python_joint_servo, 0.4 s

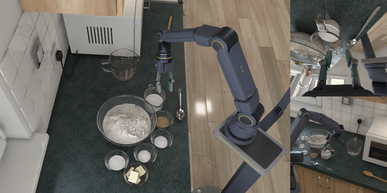R joints -12 30 -9 98 24 78 19, 451 108 130, -41 29 -86, -45 -89 -9, 40. Camera -53 741 1182, 41 -42 -81, -68 -74 4
arm.servo_j([-0.216, 0.525, -0.163, 1.710, 0.414, 1.368, 0.327])
arm.gripper.move(0.040)

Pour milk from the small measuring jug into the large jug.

arm.servo_j([-0.208, 0.596, -0.150, 1.742, 0.428, 1.275, 0.282])
arm.gripper.move(0.022)
